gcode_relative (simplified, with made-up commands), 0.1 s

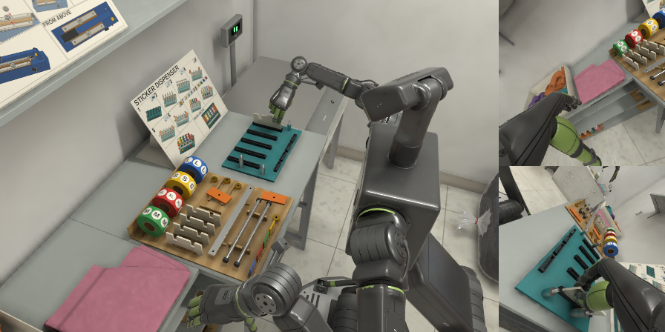R 438 -484 849, 26 3 -96, 10 99 6, 1, tips 15 39 125, 23 55 126, 6 55 125, -10 42 57, -22 41 52. L 310 438 1020, -1 0 -100, -100 0 1, 96, tips 15 12 123, 21 -106 124, 4 -106 125, -13 -107 122, -28 -104 102. Base. Camera 147 783 1792, 23 -70 -68, -95 -31 0

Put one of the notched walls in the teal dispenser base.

T1 G91 G1 X-1.4 Y0.4 Z-3.5 A-0.2 B-1.5 C0.0 S0.0
